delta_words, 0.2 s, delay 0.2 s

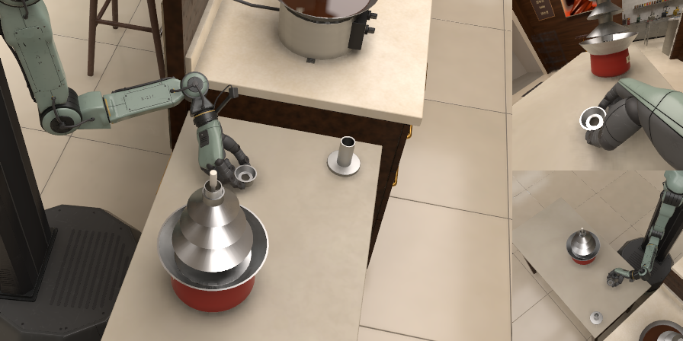R 33 1447 1207, 67 71 -21, -30 0 -95, 23, tips 20 25 148, 20 83 150, 8 52 86, -13 48 76. Camera 1464, 4 76 65, 100 -5 0

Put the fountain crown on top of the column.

R right 1 up 5 close 15t500506499i500493498m500500493r500501495
